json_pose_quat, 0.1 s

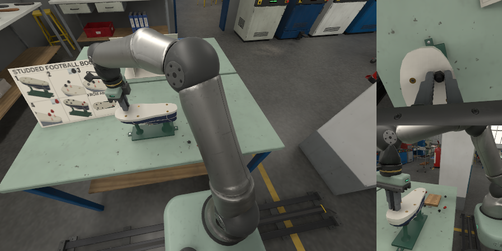R 498 338 180, 0 0 -100, 99 -13 0, 16. Camera 6 138 631, 60 -10 -79, -16 -99 0
{"arm": {"position": [0.498, 0.338, 0.180], "rotation": [0.001, -0.751, -0.660, -0.001], "gripper": 0.016}}

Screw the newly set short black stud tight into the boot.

{"arm": {"position": [0.499, 0.339, 0.180], "rotation": [0.001, -0.798, -0.602, -0.002], "gripper": 0.000}}
